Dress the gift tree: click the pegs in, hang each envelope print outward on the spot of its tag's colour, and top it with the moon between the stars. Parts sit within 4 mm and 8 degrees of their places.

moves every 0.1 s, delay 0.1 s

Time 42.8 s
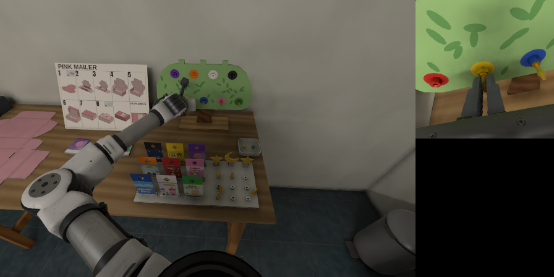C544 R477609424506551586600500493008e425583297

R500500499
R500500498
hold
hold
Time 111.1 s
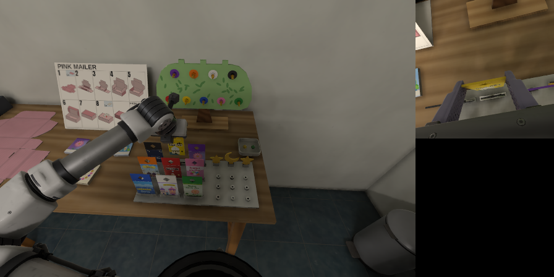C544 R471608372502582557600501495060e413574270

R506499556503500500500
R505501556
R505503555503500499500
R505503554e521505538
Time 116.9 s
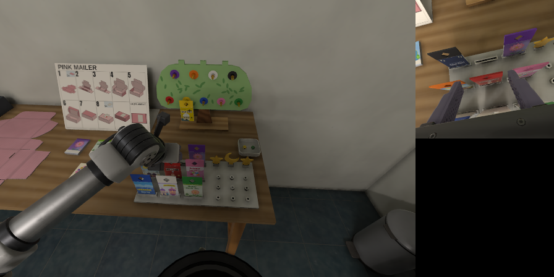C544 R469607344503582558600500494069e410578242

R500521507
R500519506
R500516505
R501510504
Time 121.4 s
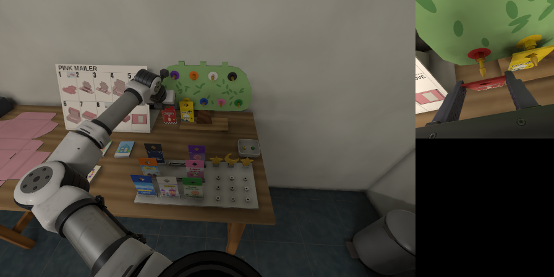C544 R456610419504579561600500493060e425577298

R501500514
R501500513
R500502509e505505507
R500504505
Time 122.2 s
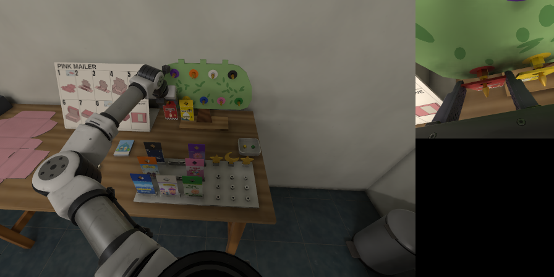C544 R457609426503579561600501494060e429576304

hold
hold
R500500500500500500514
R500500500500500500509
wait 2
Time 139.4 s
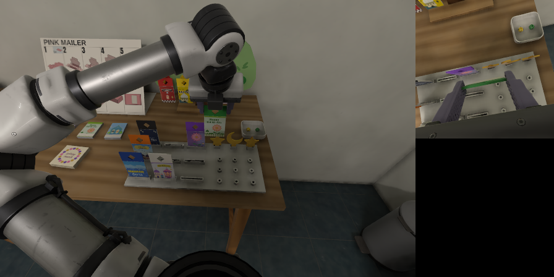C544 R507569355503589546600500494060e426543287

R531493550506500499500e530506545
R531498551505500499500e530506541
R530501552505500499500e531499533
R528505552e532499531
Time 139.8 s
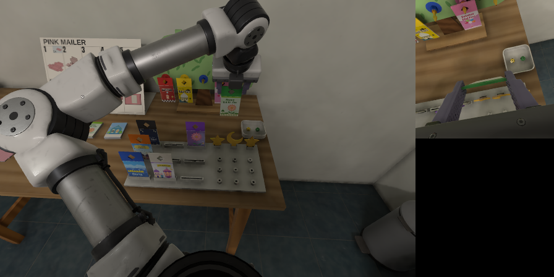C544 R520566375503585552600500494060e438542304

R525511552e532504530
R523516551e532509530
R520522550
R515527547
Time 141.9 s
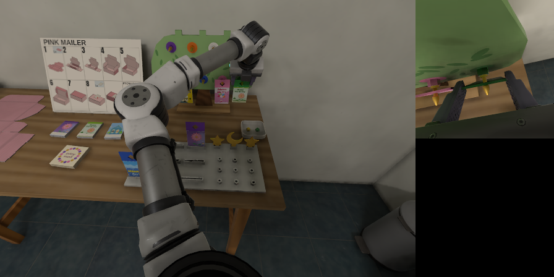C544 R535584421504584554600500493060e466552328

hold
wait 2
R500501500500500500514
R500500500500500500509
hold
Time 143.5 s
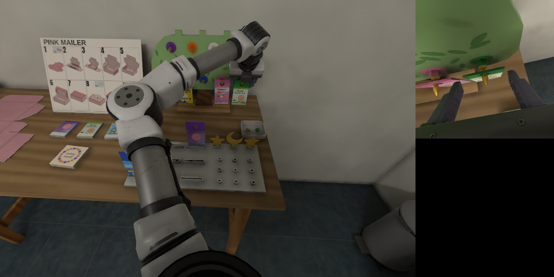C544 R534582416504584555600500493069e463550326

R470488457e460495473
R463489456500500500500e457498469
R461491457
R459492459500500500500
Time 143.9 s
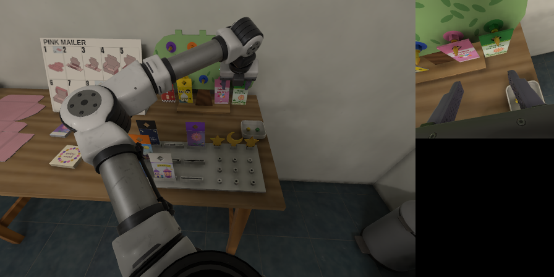C544 R523578399504583555600500493069e448548316

R458493460
R457494460
R457495460500500501500
R457495460
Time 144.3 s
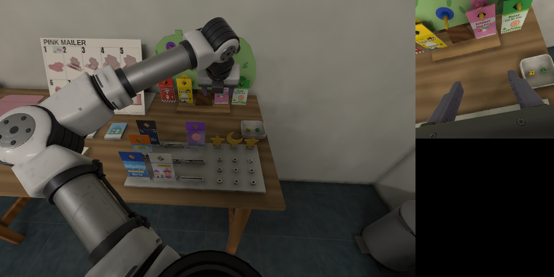C544 R507575383504583556600500493069e432548300

R456496461
R455497461500500500500
R455498462
R456498462
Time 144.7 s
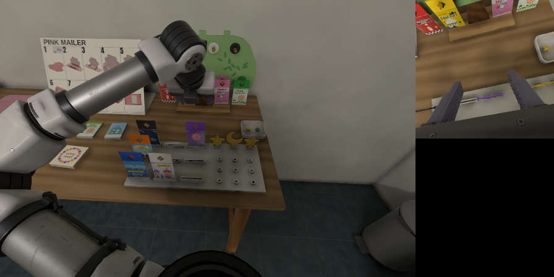C544 R489573368504583556600500493069e419552281

R456499461500499500500
R456501461
R455502461
R456504461500500500500
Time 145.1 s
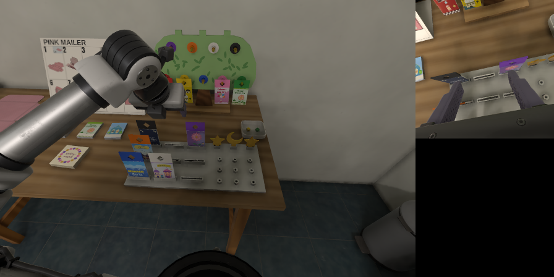C544 R472572352503582557600500494069e412561259

R457507460
R460511460
R465514463
R476516471500500500500
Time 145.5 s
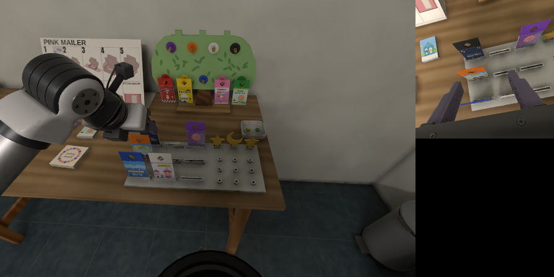C544 R455575337503582557600500494069e411573238

R487515481
R495510491
R498504497
hold
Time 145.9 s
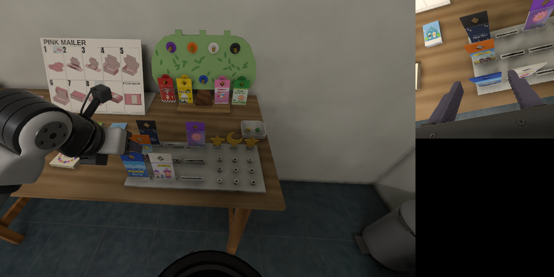C544 R448580328504582558600500494069e413583227

hold
hold
R500508503
R500515507499499501500
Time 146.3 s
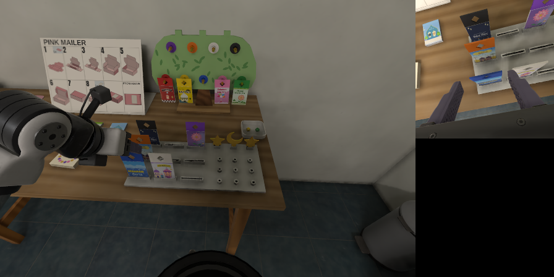C544 R448581328503582557600500494069e413583226

R501521508
R501521508
R500519506
R500516506
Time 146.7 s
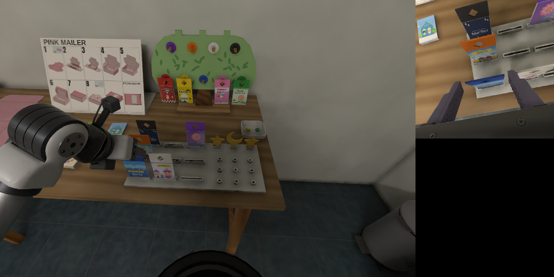C544 R448589331502582557600501495069e413586228

R500510503
hold
hold
R500500500500499500488
hold
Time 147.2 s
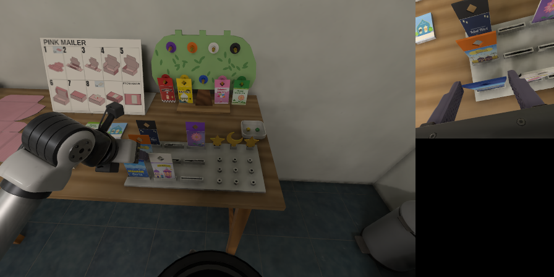C544 R448592332502582557600501495069e413589228

R500500500500500500500
hold
hold
hold
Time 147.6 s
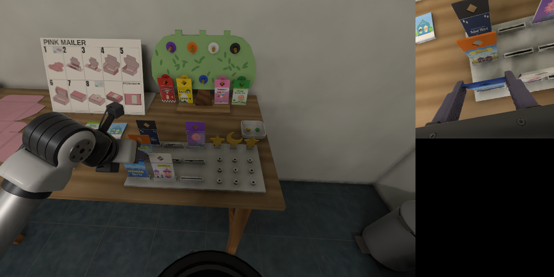C544 R448592332502582557600501495061e413589228

R500500500500500500496
R500498500
R500490500
R501480501
R502467504
R504456507
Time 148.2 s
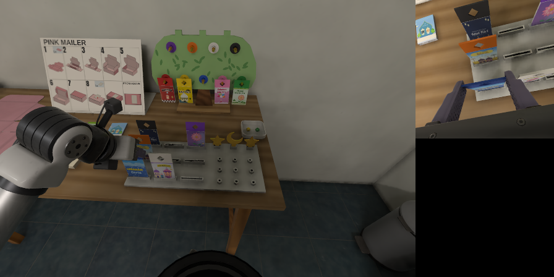C544 R449588332502582557600501495060e413586229

R509449513
R514448519501500500500
R521453528
R526460535502501500500
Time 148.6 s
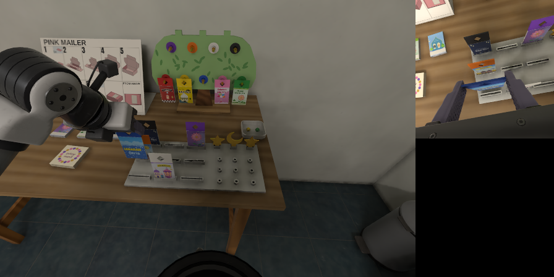C544 R452570337502582557600501495060e411570239

R530470541
R532479545
R534488547
R535494549502500500500
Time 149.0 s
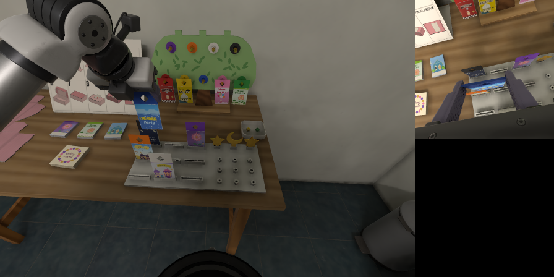C544 R463556352502582558600501494060e413555257

R534501550
R532507550
R531513550501501499500
R529517549
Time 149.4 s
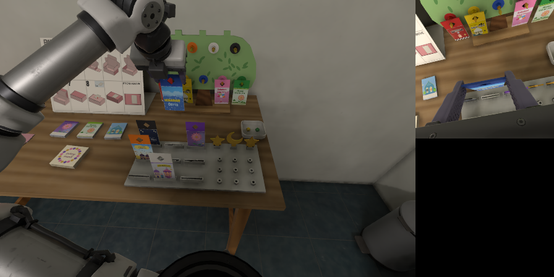C544 R477556372502581559600501494060e420547277

R527522549502500500500
R524526549502500500500
R522530548
R518533547
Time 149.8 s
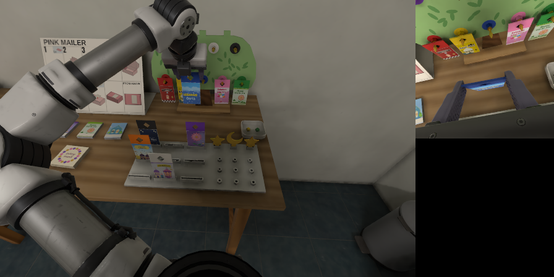C544 R488564391503580560600501494060e428547293

R515536544502500500500
R511538540
R506532531
R503524522e507515513
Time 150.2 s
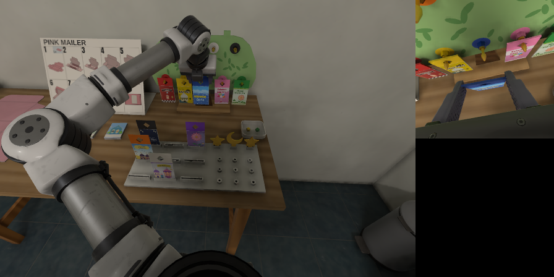C544 R494577409503579561600501494060e435552306

R500513511e503511507
hold
hold
hold
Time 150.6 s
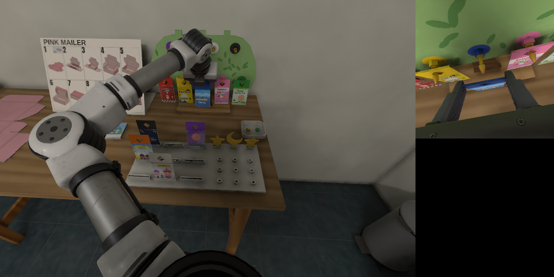C544 R495583415503579561600501494060e437556310

hold
R500501505
R501500511500499500500
R502500515
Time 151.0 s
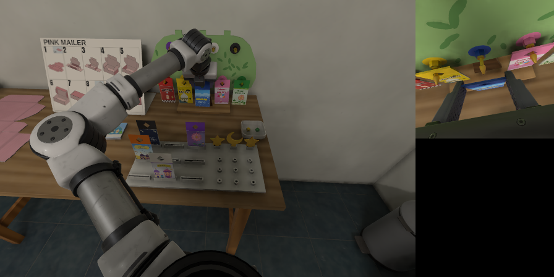C544 R495583416503579561600501494060e437556310

R501500515
R501501514
R500501512
R501502509
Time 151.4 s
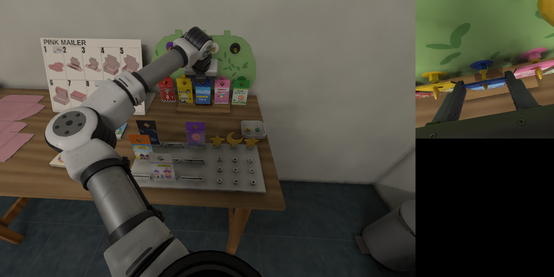C544 R496583422503579561600501494060e441556314

R500503505
R500503502
R500502501
R500501500
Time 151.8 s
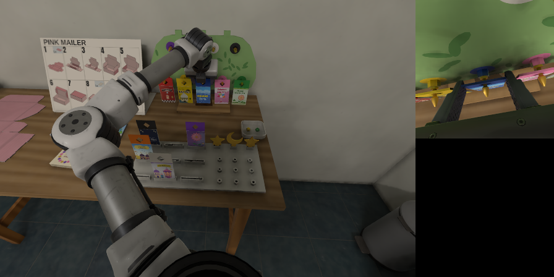C544 R496584424503579561600501494060e443557315

R500501500
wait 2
R500500500500500500515
R500500500500500500509
hold
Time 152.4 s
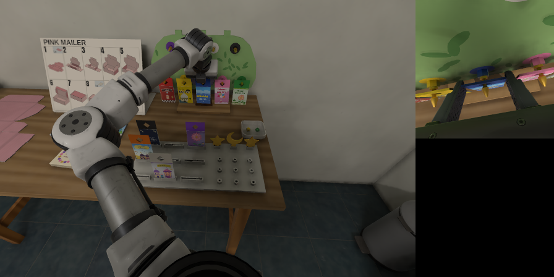C544 R496585424503579561600501494060e443557315

hold
hold
hold
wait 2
R500497492
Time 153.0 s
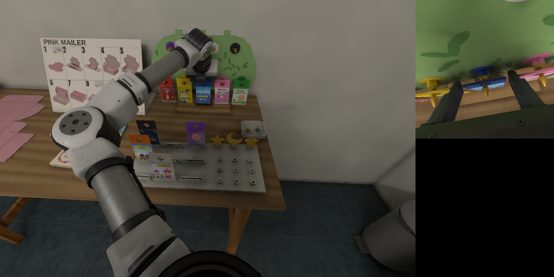C544 R496585424503579561600501494069e443557315

R499493482
R497489470
R497488460499500500500
R496489450
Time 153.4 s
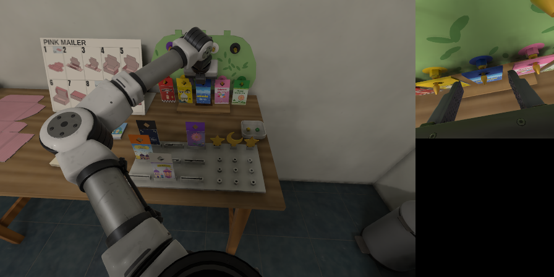C544 R495582417503579562600501494069e439555311

R495490444498500500500e474495467
R494492440
R495494439498501499500
R495496439498501500500
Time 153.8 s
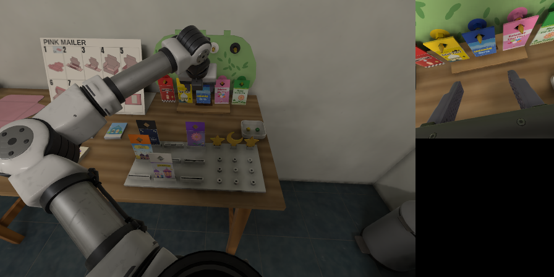C544 R493578396503580561600501495069e429553299

R494498439497500500500
R495501441
R495505444498500500500
R497510458
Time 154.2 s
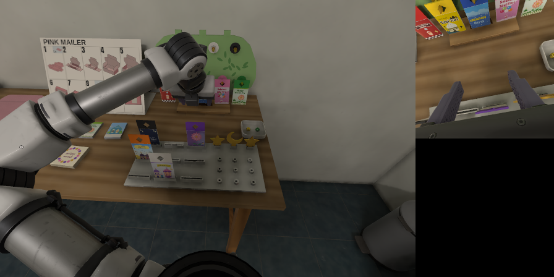C544 R491577372503581559600501494069e420551283

R498513474
R499510489
hold
hold
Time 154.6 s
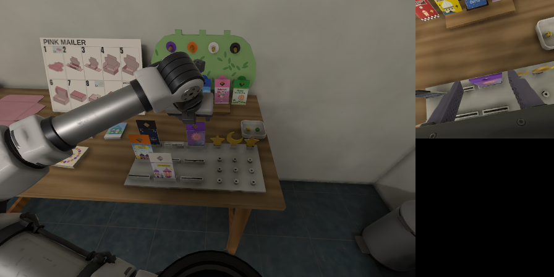C544 R490581360503581558600501494069e417554274

hold
R500507502499500500500
R500514505498500500500
R500519507
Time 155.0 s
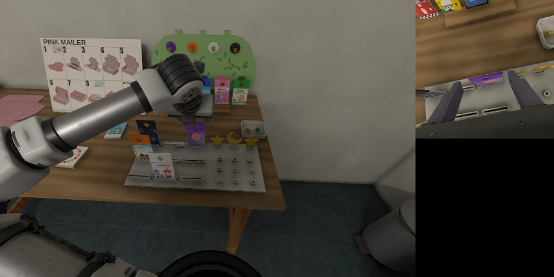C544 R490583360503582557600501494069e417554274

R500519507
R501518505
R501516505
hold
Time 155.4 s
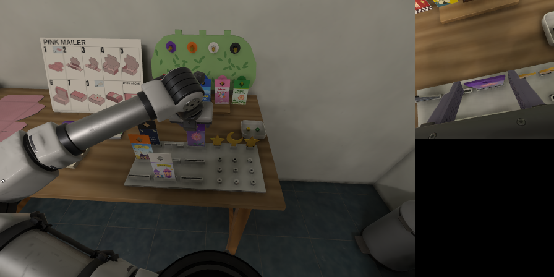C544 R490590363503583556600500494069e416557276

R500503501
hold
R500500500500500500488
hold
hold
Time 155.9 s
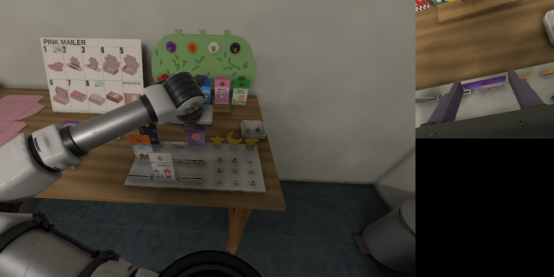C544 R490592363503582556600500494069e416558277

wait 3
R500500500500500500496
hold
hold
R500491500
R499482502e502495503
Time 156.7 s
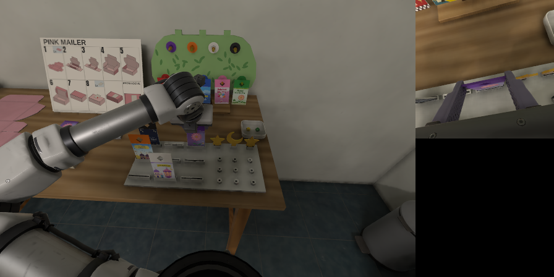C544 R490592363503583556600500494060e416558277

R496471509
R491466518
R485463528501500500500
R480464536
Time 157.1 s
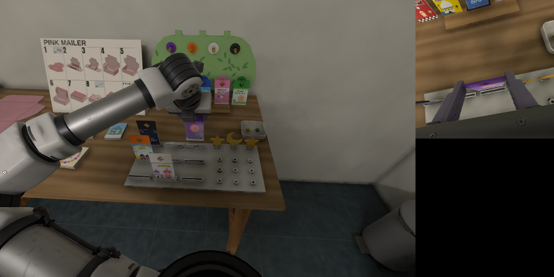C544 R489582367503583556600500494060e418555279

R477468541502500500500
R476470543502500499500
R477471544
R477472545502500500500
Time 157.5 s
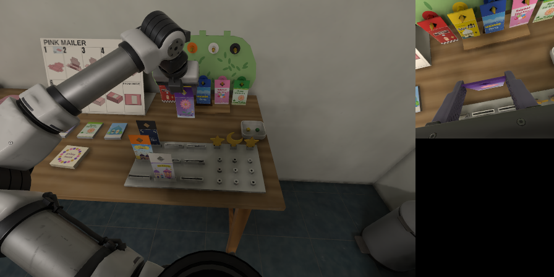C544 R480569382504582557600500494060e421551284

R478474546
R478476547503500500500
R480479547
R482483545502500500500
